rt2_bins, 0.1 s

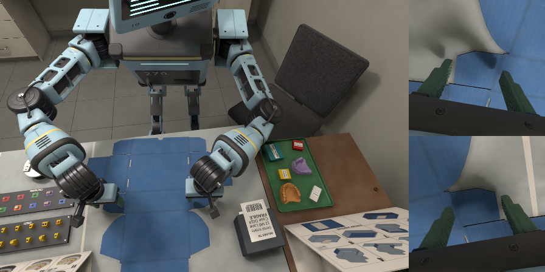R 626 -181 854, 0 5 -100, 0 -100 -5, 70. L 618 123 854, 1 -4 -100, 0 -100 4, 70. Base. Camera 848 93 1607, -54 6 -84, 5 100 4

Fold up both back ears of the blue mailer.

0 127 127 127 128 128 128 94 127 127 126 128 128 128 92 128 128 128
